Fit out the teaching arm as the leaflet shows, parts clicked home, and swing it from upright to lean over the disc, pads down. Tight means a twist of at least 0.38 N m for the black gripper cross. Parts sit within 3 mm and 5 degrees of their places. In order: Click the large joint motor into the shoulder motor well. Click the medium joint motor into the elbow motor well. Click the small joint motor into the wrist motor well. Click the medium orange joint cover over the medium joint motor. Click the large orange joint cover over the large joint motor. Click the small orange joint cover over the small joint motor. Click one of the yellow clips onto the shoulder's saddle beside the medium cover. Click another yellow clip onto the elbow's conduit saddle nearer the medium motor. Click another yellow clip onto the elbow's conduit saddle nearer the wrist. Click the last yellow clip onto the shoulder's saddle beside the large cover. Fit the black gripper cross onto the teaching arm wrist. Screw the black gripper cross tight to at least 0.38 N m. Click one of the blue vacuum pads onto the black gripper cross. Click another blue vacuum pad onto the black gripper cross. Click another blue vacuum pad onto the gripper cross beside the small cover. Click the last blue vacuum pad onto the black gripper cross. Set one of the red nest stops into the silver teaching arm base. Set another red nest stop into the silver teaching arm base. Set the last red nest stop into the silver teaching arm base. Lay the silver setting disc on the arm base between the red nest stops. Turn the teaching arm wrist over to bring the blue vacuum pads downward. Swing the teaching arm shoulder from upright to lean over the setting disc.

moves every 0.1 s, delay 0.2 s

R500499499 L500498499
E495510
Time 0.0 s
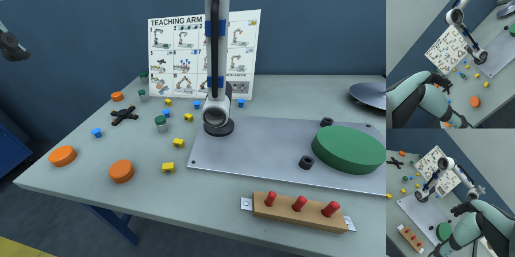C540 R534494267499600500516500599081t513490603i518589604m503590605e593487231 L454506277500600500484500401081t513510603i518411604m503410605e388502250 E511512

E484535
E471564
E463583
E464581
E475557
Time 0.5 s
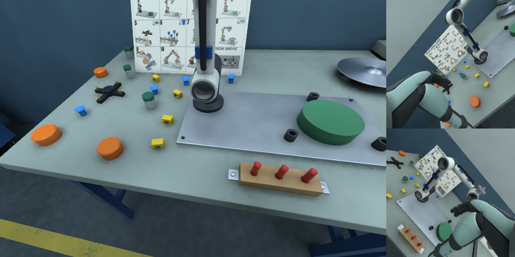C550 R531490271499600500509500600081t513490603i518589604m503590605e592484240 L450502276500600500491500400081t513510603i518411604m503410605e386498244 E506522

hold
R501498499
hold
hold
hold
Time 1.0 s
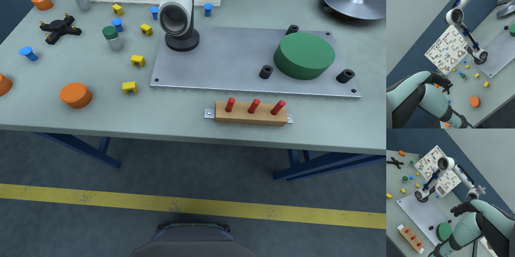C565 R526485278499600500500500600081t513490603i518589604m503590605e590479253 L445497275500600500500500400081t513510603i518411604m503410605e384493237 E500536

hold
R513508493500503504500e516509498
R526518488500505507500e532520496
R534523486499507509500
R538525485497508511500
R538526484496509510500
R537527484495510508500
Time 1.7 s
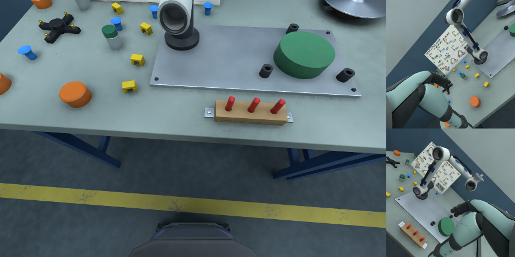C565 R535492274490600500507501600081t513490603i518589604m503590605e602486251 L445497275500600500500500400081t513510603i518411604m503410605e384493237 E500536

R537527483493510507500
R537526484492510505500
R537526485491510502500
R537527485490510500500
R536527484489510498500
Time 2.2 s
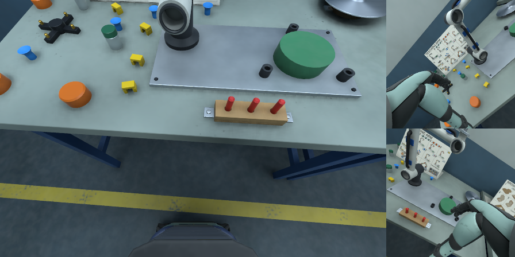C565 R555508266474596494524513596081t513490603i518589604m503590605e623504236 L445497275500600500500500400081t513510603i518411604m503410605e384493237 E500536

R535526484489510496500 L500499498
R535526485490510494500
R534526486490509493500
R531524487491508493500e496502460
R526519488493506493500e493496463
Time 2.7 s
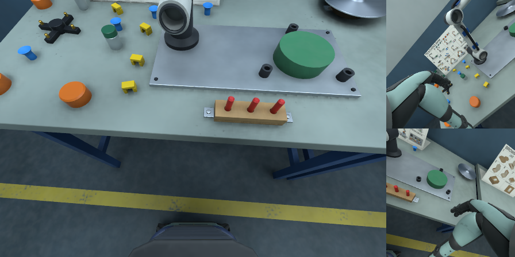C565 R576524257475595480543530585081t513490603i518589604m503590605e630514210 L445497275500600500500500400081t513510603i518411604m503410605e384493237 E500536

R515510492496503496500e494495480
R504502497499501498500
hold
hold
hold
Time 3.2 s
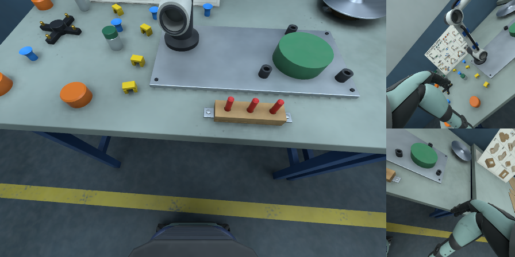C565 R587533253480594472553534577081t513490603i518589604m503590605e628514195 L445497275500600500500500400081t513510603i518411604m503410605e384494238 E500536

hold
R500497498
hold
R499497499
hold
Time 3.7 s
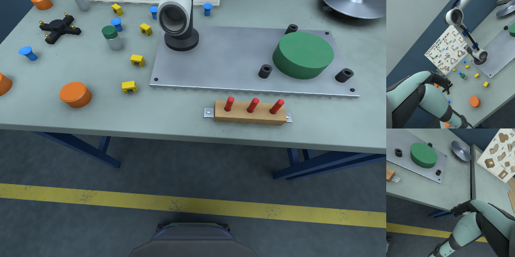C565 R587533252481594472553534577081t513490603i518589604m503590605e628514195 L445497275500600500500500400081t513510603i518411604m503410605e384493238 E500536

hold
L500498499
R500494497e495487491 L500493497501500500500e500495498
R500485496501500500500e489469479 L499485495e500485492
R500477496e487456477 L499476493501500500500e499476488
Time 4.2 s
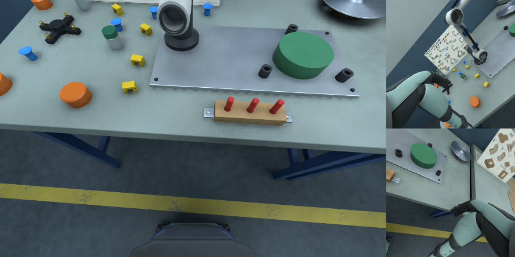C565 R587532252481594472553534578081t513490603i518589604m503590605e628514195 L445497275500600500500500400081t513510603i518411604m503410605e384493238 E500536

R500473496e488452481 L499472494e500472489
R500474498e491455486 L500473498e501473491
R500478500e495461492 L500478501e500476492
R500480501e497465494 L500481501e499477492
R500480500501500500500e498467495 L500481500e499478492
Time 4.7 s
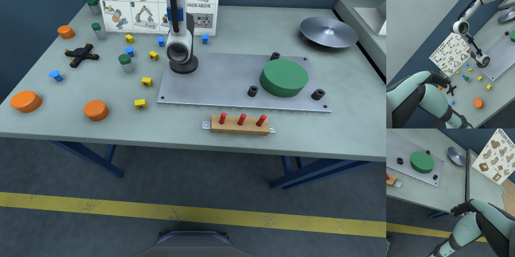C560 R587536260481594472553533578081t513490603i518589604m503590605e622508193 L445500282500600501500501400081t513510603i518411604m503410605e385497241 E500536

R500481499e498467497 L500480499e499478493
R500482499e499467498 L500481499e499478493
R499481500e498465500 L499482501e499478494
R499484501500500500500e498465501 L499485503e499479494
R500491502499500500500e498471502 L500492503499500500500e499484496
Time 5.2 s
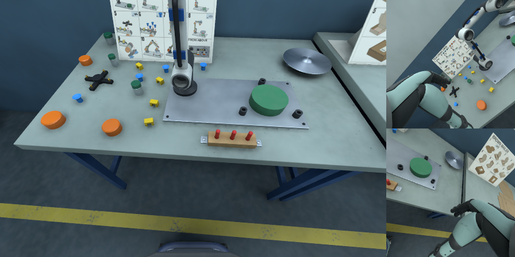C555 R587543270481594473553533578081t513490603i518589604m503590605e620507199 L445508292500600501500501400081t513510603i518411604m503410605e384501246 E500536

R500498501e497483502 L500498502
Re498495501 L500500501
R500498500
hold
hold
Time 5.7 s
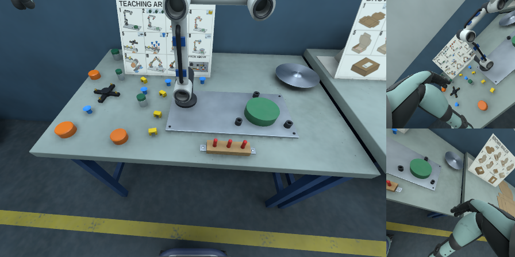C553 R587550276481594471553534577081t513490603i518589604m503590605e618503204 L445514299500600499500499400081t513510603i518411604m503410605e384503249 E500536

B500501499
B501506495
B503514489
B505523482
B507531476
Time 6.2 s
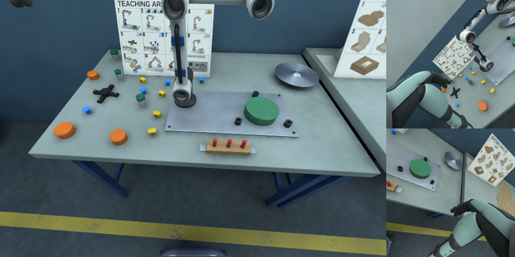C553 R587549276481594472553534578081t513490603i518589604m503590605e618503204 L445514299499600500500500400081t513510603i518411604m503410605e383503248 E500536

B509539469
B510546463
B512552459
B514557455
B515561452
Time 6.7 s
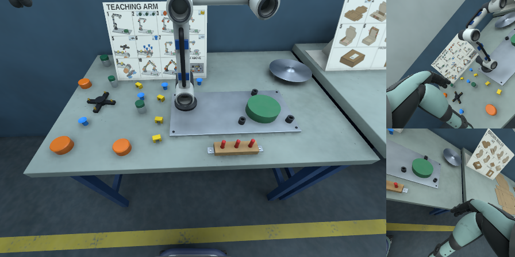C553 R587549276481594472553534577081t513490603i518589604m503590605e620503205 L445514299500600500500500400081t513510603i518411604m503410605e385503246 E500536

B515564450
B515565449
B516565448
B516564449
B515563451
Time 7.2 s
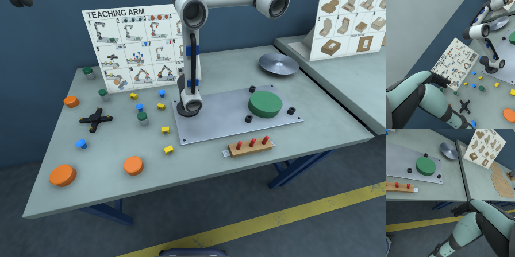C553 R587549276481594472553534577081t513490603i518589604m503590605e622503205 L445514299500600500500500400081t513510603i518411604m503410605e387503246 E500536

B514559453
B513555456
B512549461
B510543466
B508536472
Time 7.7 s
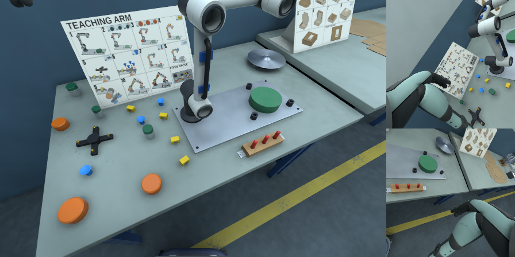C553 R587549276481594472553534577081t513490603i518589604m503590605e621503205 L445514299500600500500500400081t513510603i518411604m503410605e387503246 E500536

B506528478
B504519485
B502511492
hold
hold
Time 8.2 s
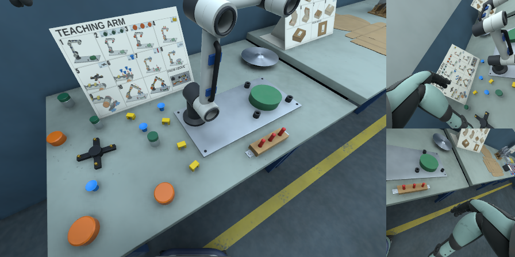C553 R587549276481594472553534577081t513490603i518589604m503590605e620503203 L446514298500600500500500400081t513510603i518411604m503410605e386503248 E500536

hold
hold
hold
L489509508t500498501i500502501m500502500
L480520517500499500500t500493501i500507501m500508500
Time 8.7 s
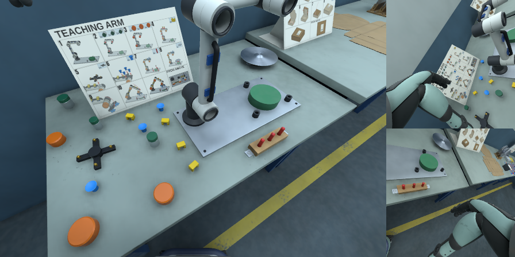C553 R587549276481594472553534577081t513490603i518589604m503590605e618503203 L445514299500600500500500400081t513510603i518411604m503410605e384503248 E500536

L474527522500498500500t500489501i500511501m500512500
L471529524t500488500i500512500m500512500
L471530525501498500500t500489500i500510500m500511500
L471530525501498500500t500489501m500504500
L471530525501498500500t500497500i500501500
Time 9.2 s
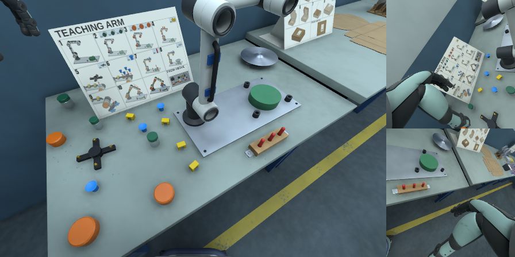C553 R587549276481594472553534577081t513490603i518589604m503590605e618503203 L433527310500600499503499400062t513498604i518424605m503423605e379511246 E500536

L471530525501498500500t500493500i500503500m500502500
L471530525500498500500t501481497i500512499m500507499
L471531526500497500500t500498500i500502500m500502500
L471531526501497500500t500507500i500497500
L472530525501498500500
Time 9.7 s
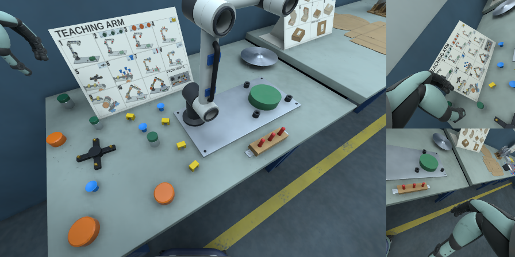C553 R587549276481594472553534577081t513490603i518589604m503590605e618503203 L417545324500600499506499400037t513482604i518434605m504430605e375518243 E500536

L472530525501498500500
L471531526501497500500
L471530526
L472530526501498500500
L472531525501497501500e505510517
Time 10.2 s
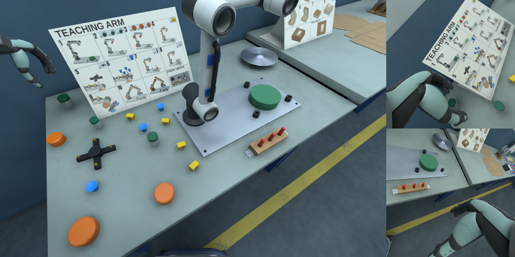C553 R587549276481594472553534578081t513490603i518589604m503590605e618503203 L400563339500600499511499401051t513492605i518429605m503429605e374523247 E500536

L472531525501497501500e506512519
L473530526502498500500e508515522
L473532525501498500500
L473531525501498500500
L475530523501498500500
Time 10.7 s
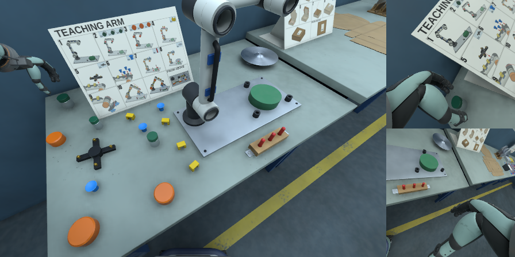C553 R587549276481594472553534578081t513490603i518589604m503590605e618502203 L385581354501600499515499401051t513492605i518429605m503429605e377530256 E500536

L480527519501498501500
L486521514
L493511507
hold
L501498500
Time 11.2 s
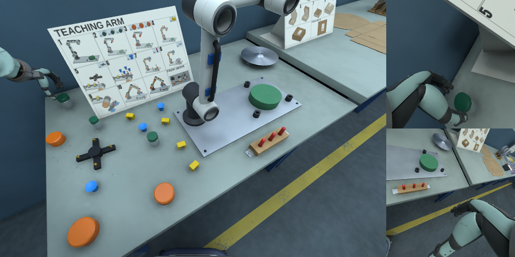C553 R587549275481594472553534577081t513490603i518589604m503590605e618502202 L373596364500600499517499402051t513492605i518429605m503429605e383541268 E500536

hold
hold
hold
hold
L502497498
L502495498
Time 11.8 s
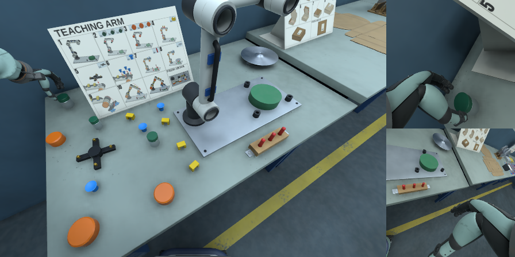C553 R587549275481594472553534577081t513490603i518589604m503590605e618502203 L373597364500600500517500402051t513492605i518429605m503429605e383542269 E500536

hold
hold
hold
L500506499501500500500
L500513500
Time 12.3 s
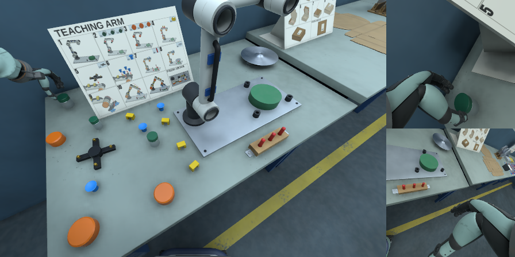C553 R587549275481594472553534577081t513490603i518589604m503590605e618502203 L373596364500600500517500402051t513492605i518429605m503429605e383541268 E500536

L501513500
L501511499t500497500i500503500m500503500
L500506498t500495500i500505500m500505500
L500501498t500495500m500505500
Lt500495500i500505500m500505500
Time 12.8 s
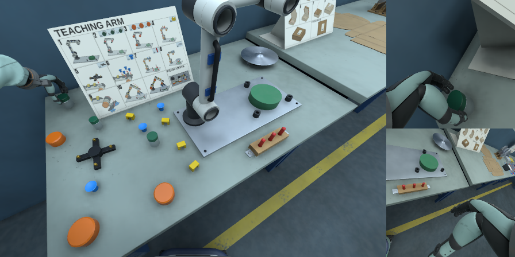C553 R587549275481594472553534577081t513490603i518589604m503590605e618502202 L373602364500600500517500402049t513491605i518430605m504430605e384544269 E500536

L501499499t500496500i500505500m500505500
Lt500496500i500505500m500505500
Lt500496500i500505500m500505500
Lt500501500i500500499m500502500
Lt500493499i500505499m500502499
Lt501485497i500510498m500504498
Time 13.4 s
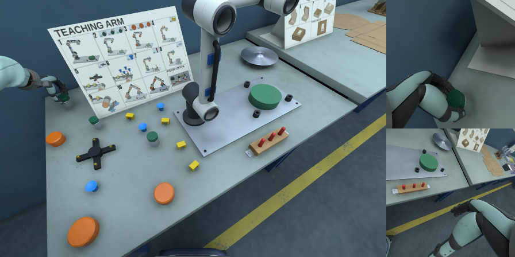C553 R587549275481594472553534577081t513490603i518589604m503590605e618502203 L373603364500600500517500402036t513486605i518437605m504438606e384545269 E500536

Lt501478495i499513497m500506498
hold
Li499514497m500507498
hold
L500498498
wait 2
L500486498500501501500
L501473497501502503500
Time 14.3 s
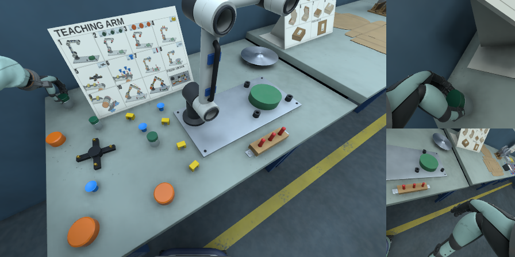C553 R587549275481594472553534577081t513490603i518589604m503590605e618502202 L373603364500600500517500402033t513484604i518439605m503439605e384545269 E500536

L504464491503503505500
L508461484504505508500
L514467476504506509500e486476474
L520477469504506510500
L528489466505507511500
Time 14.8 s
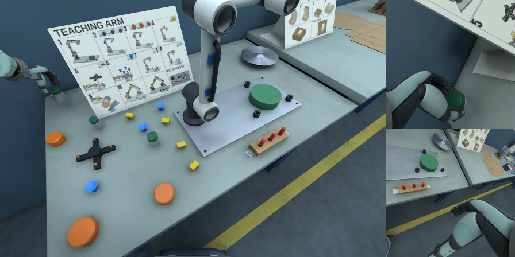C553 R587548275481594472553534577081t513490603i518589604m503590605e618502202 L374590361492600504512505401033t513484604i518439605m503439605e379537262 E500536

L534499466505508512500
L535506470504508511500
L531508476504507510500
L519505486502504506500
L507500495
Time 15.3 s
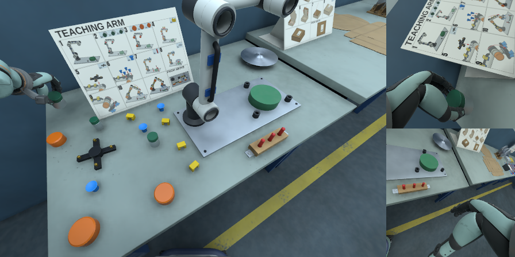C553 R587549276481594472553534577081t513490603i518589604m503590605e618503203 L389586345472595516497516401033t513484604i518439605m503439605e373530248 E500536

hold
hold
R500498498 L500497499
R501493497e497491499 L500490498501500500500e500499499
R501484497501500500500e495478496 L501481498e499495497
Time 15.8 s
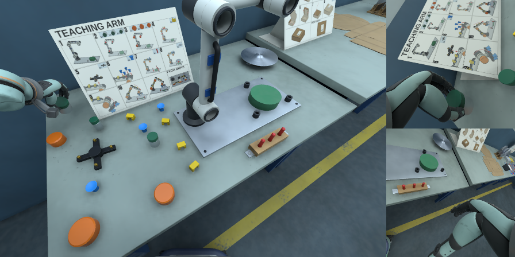C553 R587549276481594472553534577081t513490603i518589604m503590605e618503203 L394588342467593519492517402033t513484604i518439605m503439605e372530247 E500536

R500476496e496470497 L500474497501500500500e500491497
R500473496e498469500 L500471497e500490498
R501475498e500472502 L501474499e501492499
R501480500e502475504 L501480500e502493500
R501482501e503476504 L501482500e502493500
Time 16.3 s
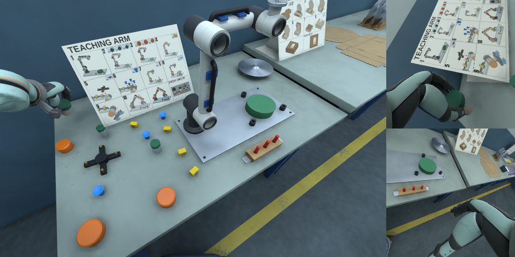C550 R587549280481594473553533578081t513490603i518589604m503590605e616501206 L394587346468592520492519402033t513484604i518439605m503439605e372536250 E500536

R501484501e503476505 L500484500e502495500
R501489500500500500500e503479506 L500490500e503500501
R500496500e501489506 L500498499500500500500e502506502
Le501507502
hold
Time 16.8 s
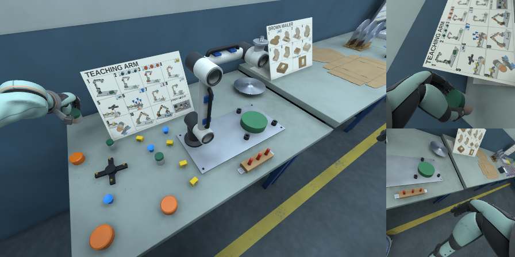C546 R587555289481594472553534578081t513490603i518589604m503590605e617502216 L393593355468593520492518402033t513484604i518439605m503439605e373548257 E500536

hold
hold
B499498500
B496489500
R502499498 B492475500
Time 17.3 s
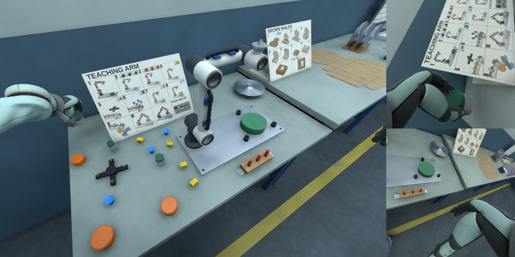C546 R587556290481594472553534578081t513490603i518589604m503590605e617502216 L393595355468593519492518402033t513484604i518439605m503439605e373550257 E500536

L506494498500500501500 B489462500
B486454500
B486454500
B488462500
B492475500
